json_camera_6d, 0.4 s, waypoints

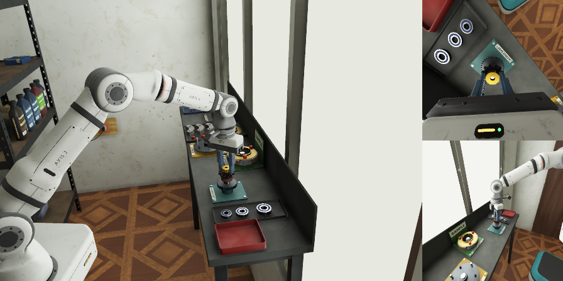R 52 91 1201, 6 90 43, -85 -18 49, 29. Camera 700, -5 -90 -43
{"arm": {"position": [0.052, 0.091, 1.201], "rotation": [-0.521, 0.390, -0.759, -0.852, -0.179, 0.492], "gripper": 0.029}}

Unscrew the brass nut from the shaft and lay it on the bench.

{"arm": {"position": [0.053, 0.089, 1.200], "rotation": [0.393, 0.373, -0.841, -0.918, 0.213, -0.335], "gripper": 0.000}}
